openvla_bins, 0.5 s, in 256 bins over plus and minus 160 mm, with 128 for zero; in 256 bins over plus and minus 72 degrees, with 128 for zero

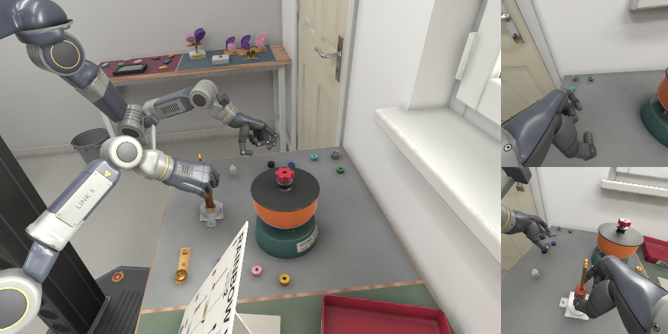R -115 43 774, 14 41 90, 99 0 -16, 20, tips 16 21 124, 15 69 126, 6 45 65, -10 42 58, -22 41 53. L 31 -40 894, 26 96 12, -92 29 -27, 29, tips 16 -16 107, 16 -77 108, 6 -43 74, -10 -40 66, -21 -39 60. Base. Camera 585, -8 -81 -58

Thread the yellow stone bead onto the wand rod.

128 128 128 128 128 128 57 127 129 128 128 128 128 128 128 133 128 127 133 128 128 131 128 128 128 128 128 128 78 128 128 128 128 128 128 128 128 128 128 128 128 128 128 128 128 128 128
